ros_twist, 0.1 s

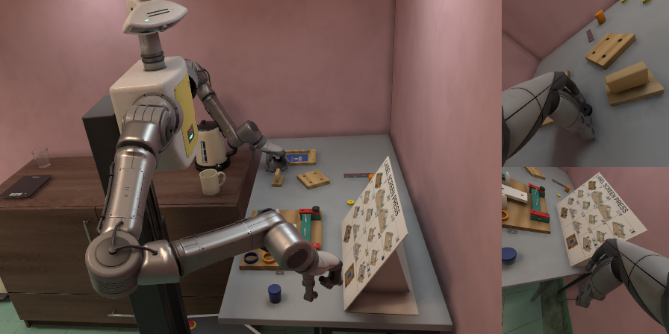R 465 -441 152, 0 0 -100, 74 67 0, 17, tips 16 27 122, 17 75 123, 7 47 80, -11 43 71. L 370 484 4, 0 0 -100, -99 -13 0, 16, tips 16 -28 122, 18 -74 123, 7 -47 80, -11 -44 72. Base. Camera 399 -1259 922, -7 89 -45, 99 3 -11

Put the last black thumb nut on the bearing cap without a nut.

right_twist: {linear: {x: 0.000, y: 0.000, z: 0.000}, angular: {x: 0.00, y: 0.00, z: 0.00}}
right_gripper: {position: 0.017}
right_thumb: {thumb_x: 0.000, thumb_y: 0.000, thumb_z: 0.000}
right_index: {index_x: 0.000, index_y: 0.000, index_z: 0.000}
right_middle: {middle_x: 0.000, middle_y: 0.000, middle_z: 0.000}
right_ring: {ring_x: 0.000, ring_y: 0.000, ring_z: 0.000}
left_twist: {linear: {x: 0.000, y: 0.000, z: 0.000}, angular: {x: 0.00, y: 0.00, z: 0.00}}
left_gripper: {position: 0.010}
left_thumb: {thumb_x: 0.003, thumb_y: -0.019, thumb_z: 0.000}
left_index: {index_x: 0.000, index_y: 0.015, index_z: -0.001}
left_middle: {middle_x: 0.000, middle_y: 0.000, middle_z: 0.000}
left_ring: {ring_x: 0.000, ring_y: 0.000, ring_z: 0.000}
cmd_vel: {linear: {x: 0.000, y: 0.000}, angular: {z: 0.00}}
